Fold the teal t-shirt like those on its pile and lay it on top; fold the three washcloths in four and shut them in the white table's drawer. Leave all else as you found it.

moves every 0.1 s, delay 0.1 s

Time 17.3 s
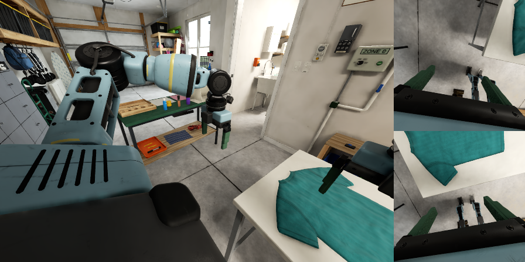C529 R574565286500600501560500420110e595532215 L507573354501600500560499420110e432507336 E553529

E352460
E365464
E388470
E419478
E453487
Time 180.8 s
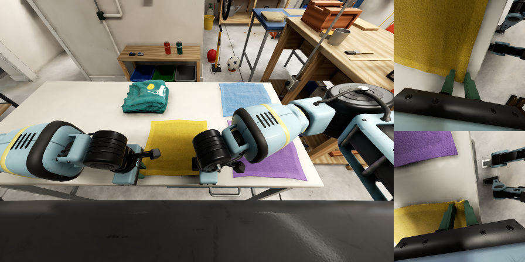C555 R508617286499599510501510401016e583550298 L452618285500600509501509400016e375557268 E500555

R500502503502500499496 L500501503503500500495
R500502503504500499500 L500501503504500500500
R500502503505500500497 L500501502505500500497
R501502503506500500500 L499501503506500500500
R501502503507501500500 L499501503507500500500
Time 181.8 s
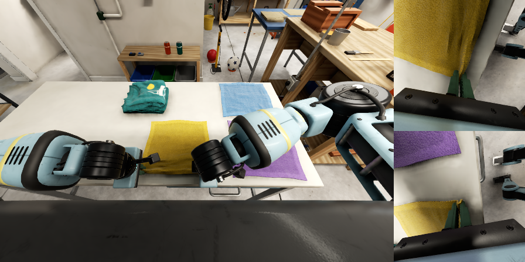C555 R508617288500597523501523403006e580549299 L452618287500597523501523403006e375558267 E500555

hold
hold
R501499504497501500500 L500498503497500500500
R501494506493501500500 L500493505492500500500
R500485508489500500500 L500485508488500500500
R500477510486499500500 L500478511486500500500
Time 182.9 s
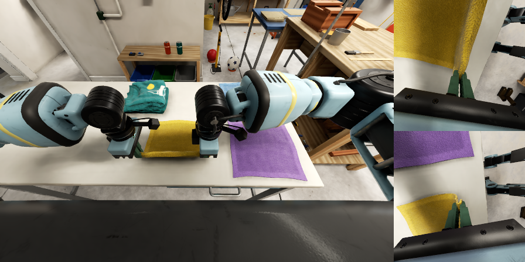C555 R508601298500600494501494400005e585542298 L452602297500600494501494400006e378550273 E500555

R500487528492500500500 L500486528492500500500
R500490529492500500500 L499490529492500500500
R500495530491500500500 L499495530491500500500
R500501530491500499500 L500500530491499500500e518496515
R500507529491500499500 L500506530491500500500e521499516
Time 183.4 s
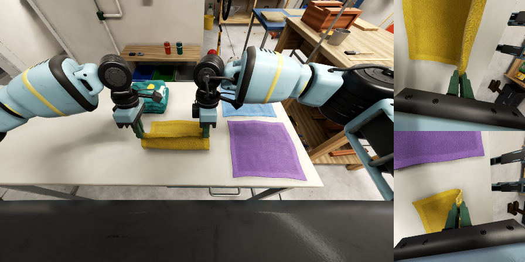C555 R508596314500597477501477403005e581541299 L452597313500597477501477403005e386547281 E500555

R500511528491500500500 L499510529491500500500
R500514527492500500500 L500514527492500500500
R500517527493500500500 L500517526492500500500
R500519525493500500500 L500519525493500500500
R500521523493501500500 L499521522494500501500
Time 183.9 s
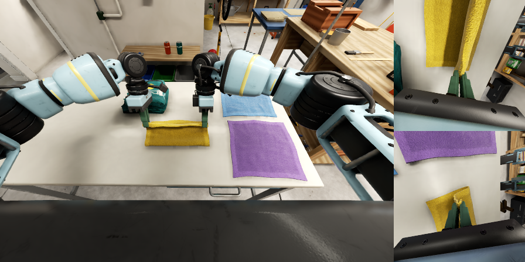C555 R508603329500592461501461408005e568546300 L452604328501592461500461408005e399549289 E500555

R500522520494501499500 L499522519494500501500
R500520515496500499500 L499520515496500500500
R500515511498500500500 L500515511498499500500
R500509506 L500508506
L500503502500500500500
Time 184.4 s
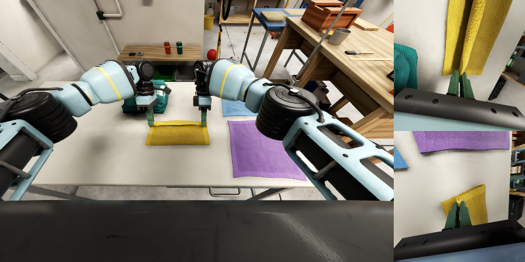C555 R508613337500588453501453412005e549552298 L451614336501588453501453412005e413554294 E500555

hold
R501500500
hold
hold
hold
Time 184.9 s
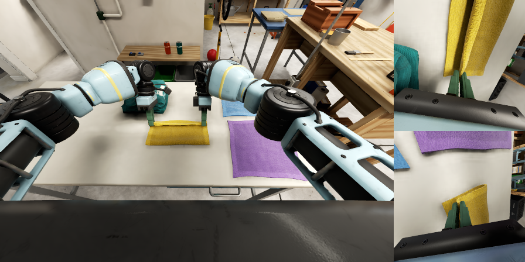C555 R508613337500588453501453412005e548552298 L451614336501588453501453412005e414554295 E500555

R500498500501500500511 L500498500501500500511
R500497500502500500515 L500497500502500500515
R500498501504500500500 L500498501504500500500
R500500502506500500500 L500500502506500500500
R500501504507500500500 L500501504507500500500
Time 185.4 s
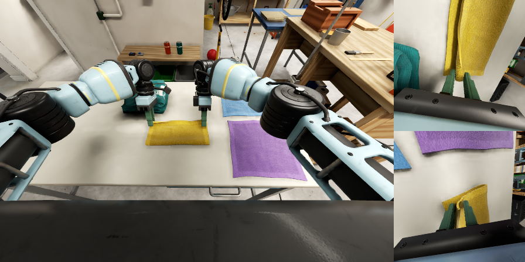C555 R508612338500591458501458409020e551551299 L451613337501591458501458409020e412554294 E500555

R500502506507500500500 L500501506507500500500
R500502510510500500500 L500502510510500500500e492494498
R500502514513500500500 L500502514513500500500
R500502515514500500500 L500501516514500500500
R500501516514500500500 L499501516514500500500
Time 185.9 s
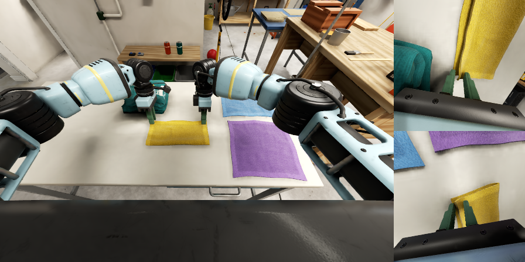C555 R508614343500597476501476403020e558549300 L451614342500597476501476403020e407552293 E500555

R500495513514500500500 L500496512514500500500
R500490508513500500500 L500490507513500500500
R500485503509500500500 L500484503510500500500
R500482501506500500500 L499482501506500500500
R500484501 L500484501503500500500
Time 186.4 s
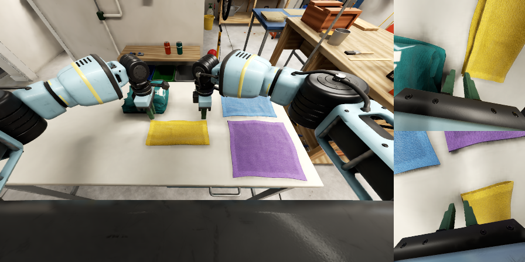C555 R508610348500600497501497400020e566545301 L451610347500600497501497400020e400550290 E500555

R501488500501500500500 L501488500
R508491497 L505493498500497500500
R517493493500500500503 L510495496500493500504
R527491489 L517494495501490501500
R535489487 L521493493501487501503
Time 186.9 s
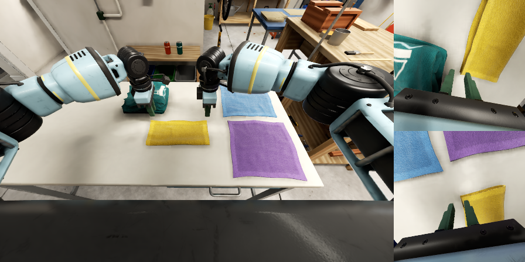C555 R513603346500600500501500400023e573541300 L454604346500600500508500400024e400547290 E500555

R538488486 L523493492501485501500e511495506
R538488485e540489488 L523493492501485501503e511494506
R538488486 L522493493501486500500
R538488486500500500504 L522493492500486500503
R537488485 L523493492500485500500
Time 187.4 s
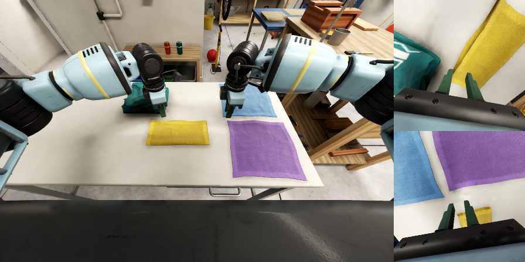C555 R534596338500600500501500400025e595536295 L467600342498600502534502406033e405545293 E500555

R537488485499500500500 L523492493501485500500
R538488486 L522492493501485500500
R538488486500500500504 L522493492501486500505
R538488485 L523493492501486501500
R536488486 L522493493501486501500
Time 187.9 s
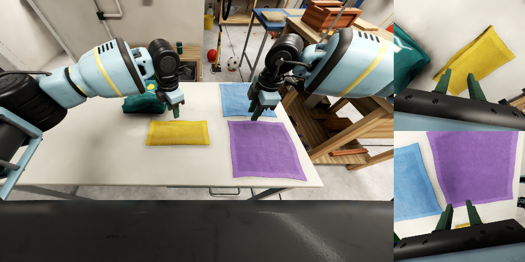C555 R555589330500600501501501400031e614533284 L479596337497600503559504420038e413545296 E500555

R530490489e520494481 L518494494501488500500
R521494492 L513496496501492500500e508495502
R510497496 L506498498501496500500
hold
R500500500
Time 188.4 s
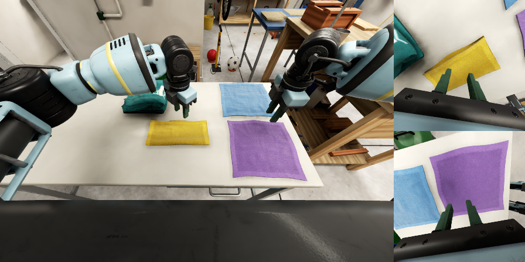C555 R566585326500600501501501400031e624531275 L486593335496600504571506430038e419543298 E500555

hold
hold
L503503499500497500500
L507506499500493500500
L511509498500490501500
L513511497500487501500
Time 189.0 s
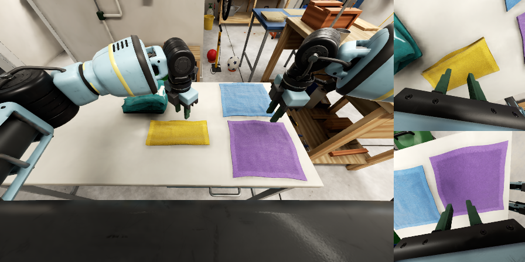C555 R566585326500600500501500400031e625531275 L488595335496600504575506434038e421543298 E500555

L514513496500486501500
L515513496500485501500
L515512497500485502500
L515512497500486502500
L514513497501486501500
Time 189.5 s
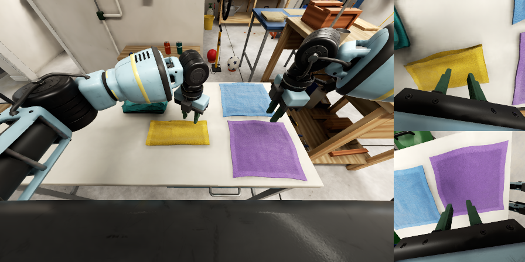C555 R566585326500600500501500400031e624531275 L495601333493600502588507454038e429547299 E500555

L514513496501485501500
L515513496501485501500
L515513497501486502500
L514512497501486502500e517503499
L514512496501486501500
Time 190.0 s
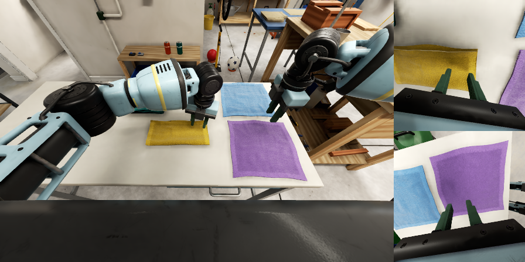C555 R566585326500600500501500400031e624531275 L504609331489599501598511482038e439552299 E500555

L512510497501489501500
L508507498501492501500
L504503499
hold
L500500500500500500500
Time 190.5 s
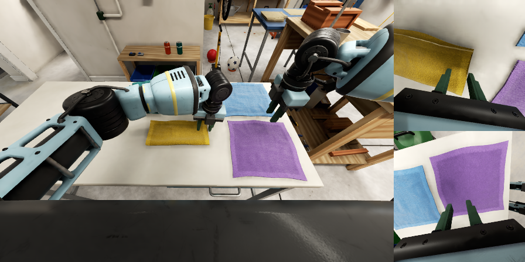C555 R566585326500600500501500400031e624531275 L509613329487599500599513501038e445553298 E500555

hold
L500501500
L501508500
L502515501
L502514500
L500509500
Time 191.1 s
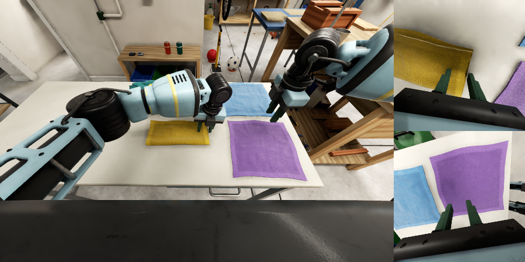C555 R566585326500600500501500400031e624531275 L509616330487599500599513501038e446555298 E500555

L500504500500500500497
L500502500500500500496
hold
hold
hold
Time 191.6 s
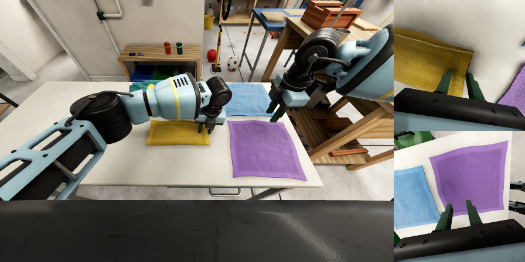C555 R566585326500600500501500400031e624531275 L510618330487599500599513501035e447556298 E500555

hold
L498502500500500501497
L498502500500500502490
L497502500500500503500
L498502500500500503496
L497502500500500504500
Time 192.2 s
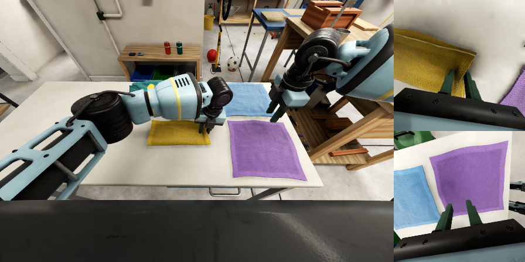C555 R566585326500600500501500400031e624531275 L509618330483599500599517501021e448556298 E500555

L497502500500500504494
L496502500500500505500
L497502500500500506495
L497502500500500508500
L497502500500500509496
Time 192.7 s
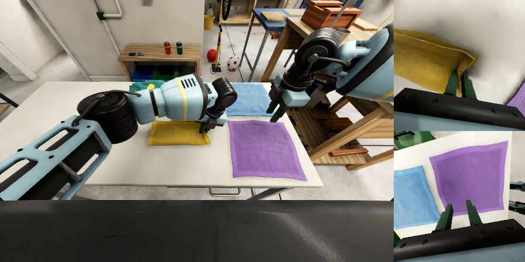C555 R566585326500600500501500400031e624531275 L508618330474597500597526501012e451555297 E500555

L496502500500500508500
L497502501500500505500
L497502501500500503500
hold
hold
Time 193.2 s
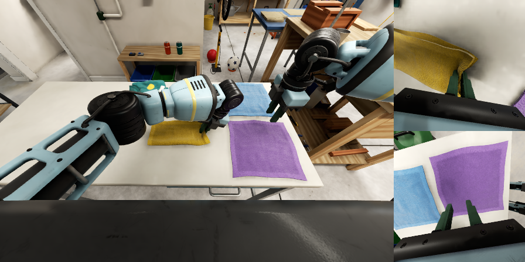C555 R566585326500600500501500400031e624531275 L507618330465594500594535501008e457554296 E500555

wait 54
L496497500500500498500
L493490500500500494500
L490481500500500491500e468490507
L487475500500500488500e461488507
L484474500500500487500e457490505
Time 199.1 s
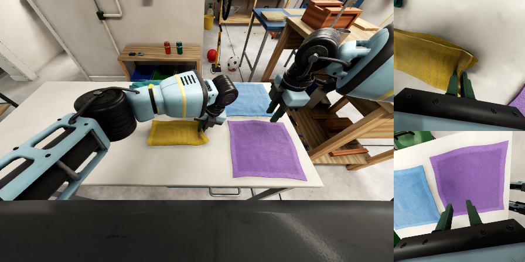C555 R566585326500600500501500400031e624531275 L505614329473596500596527501008e449552298 E500555

L482477500500500487500
L479480500499500487500
L477482500499500487500
L475486499500500487500
L473488499500500487500
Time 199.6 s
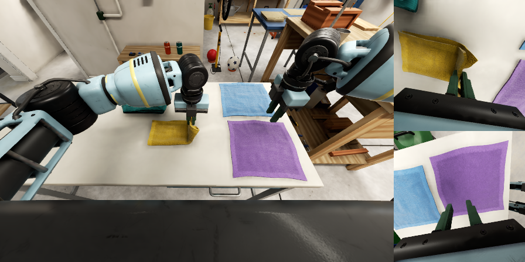C555 R566585326500600500501500400031e624531275 L494601330498600500600502501008e425550298 E500555

L472492499500500487500
L472496500500500487500
L473501500499500486500
L473505500499500486500e460510477
L473509500500500486500
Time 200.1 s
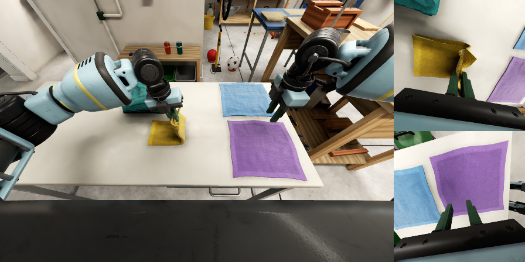C555 R566585326500600500501500400031e624531275 L479598329523597500597477501008e401554289 E500555

L474512500500500486500
L475516499500500487500
L476517500500500488500
L478519500500500489500
L481521500500500490500
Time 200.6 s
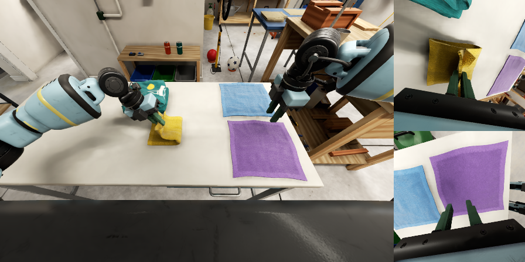C555 R566585326500600500501500400031e624531275 L465604329547589501588453501008e383561275 E500555

L486519500500500492500
L490514500500500495500
L495507500500500497500
hold
hold
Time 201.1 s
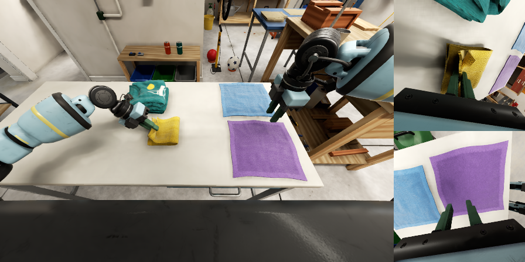C555 R566585326500600500501500400031e624531275 L458613329558582501582442501008e378566268 E500555

hold
hold
L499498500500500500511
L497496500500500500515
L497497500500500501500
L497499500500500502500
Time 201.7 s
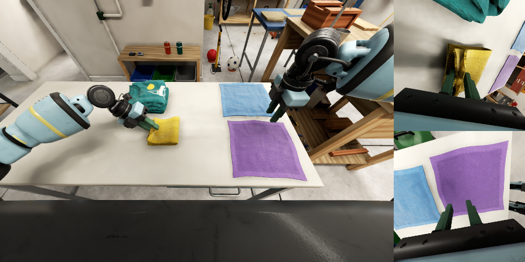C555 R566585326500600500501500400031e624531275 L457612329557582501582443501023e378565267 E500555

L493500500500500504500
L487500500500500506500
L481500500500500509500
L476501500500500513500
L477500500500500515500e498486504
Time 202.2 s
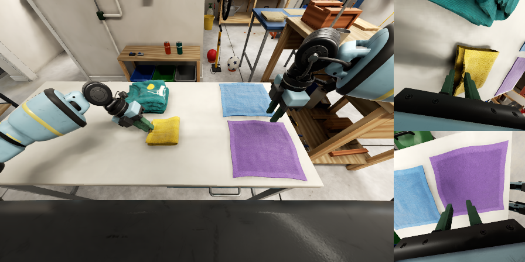C555 R566585326500600500501500400031e624531275 L450612329547588501588453501023e377563267 E500555

L483496500500500515500
L491491497500500515500
L498486494500500514504
L501482492500500512500
L501479490499500510504
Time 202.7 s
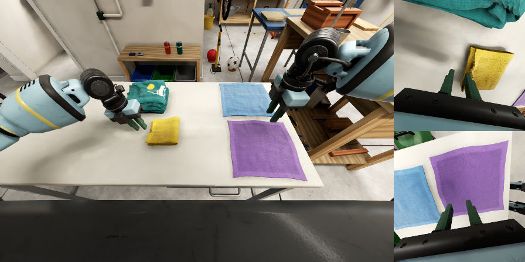C555 R566585326500600500501500400031e624531275 L444607327522598501598478501027e378557271 E500555

L502479489499500508500
L503480489500500506500
L502483491500500504500
L501487494500500503500
L501494497
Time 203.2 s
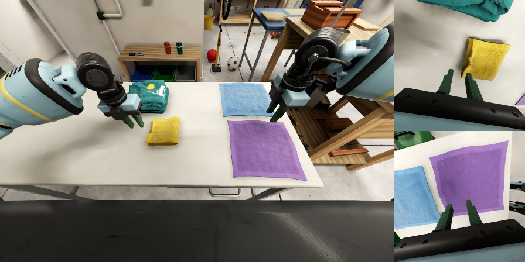C555 R566585326500600500501500400031e624531275 L445597322509600501600491501029e379551274 E500555

hold
L500500500
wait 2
R500500499 L502499498500503500500
R500500497 L503499496500507500500
R499500495 L505498495501512501500
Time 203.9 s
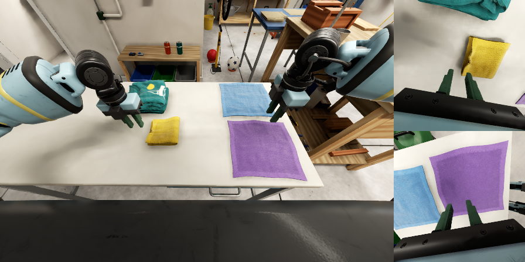C555 R566585326500600500501500400031e625531275 L446596321509600500600491499029e380551274 E500555

R499500494 L507497494502515501500
R499500493501500500500 L508496493502515501500
R499500493 L507496493502515501503e501495502
R499499493 L507497492502516501500
R499499493 L507497492501516501500
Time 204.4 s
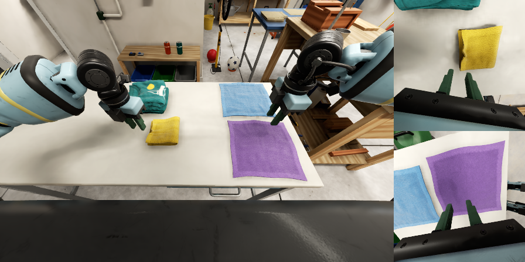C555 R566585323500600501501501400031e626531273 L449594318507600501597493476029e380550276 E500555

R499500493501500500500 L507497493501516501500
R499500494 L507497494502515501500
R499500493 L507497493502515501500
R499500493501500500500 L507497492501516502500
R499500493 L507497493501516502500
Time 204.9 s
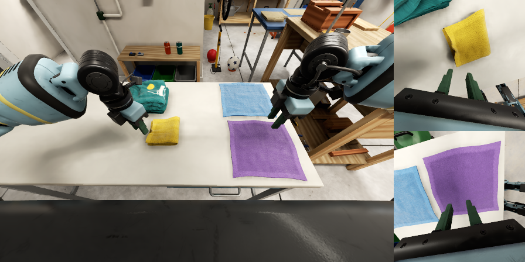C555 R565585319500600503501503400031e627531272 L453592314506600503584497446032e382549277 E500555

R499500493 L508497493501515501500
R498500493 L507497493501515501500
R498500494501500500500 L507496492501516502500
R499500494 L507496493502516502500
R500500493 L507497493501515501500e503496503
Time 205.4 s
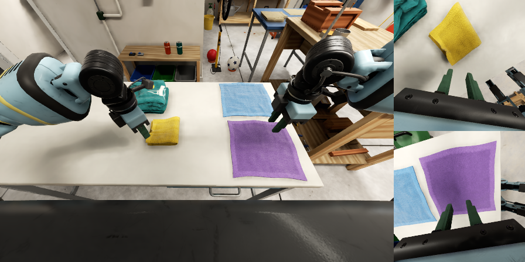C555 R565585315500600504501504400031e629532270 L457590310504600504564501423032e384548279 E500555

R499500493 L507497493501515501500e504494504
R499500493501500500500 L507496493501516502500
R499500493 L507496492501516502500
R499499493 L507496493501515502500
R499500494 L507497493501515502500
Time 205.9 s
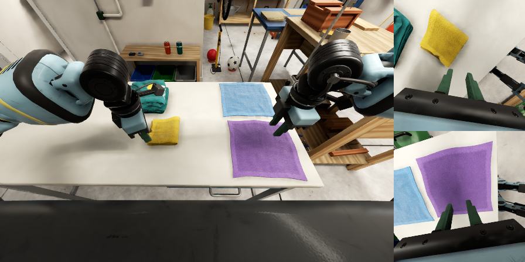C555 R564585311500600506501506400031e630532268 L461588306502600506538504407032e386546281 E500555

R499500494501500500500 L507497493501516502500
R499500493 L508496493500516502500
R499500493 L507497493500515502500
R499500494 L505497494500512501500
R499500496 L504498496500508501500
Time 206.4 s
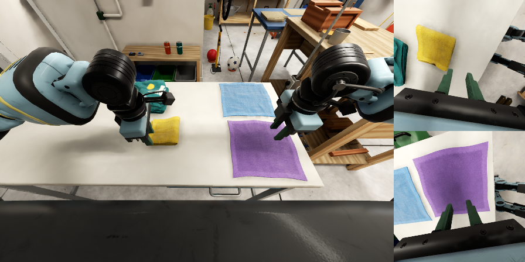C555 R564585307500600507501507400031e631532267 L465586302500600507509507401032e390545284 E500555

L502499498501504500500
L501500499
L500500500500500500500
hold
hold
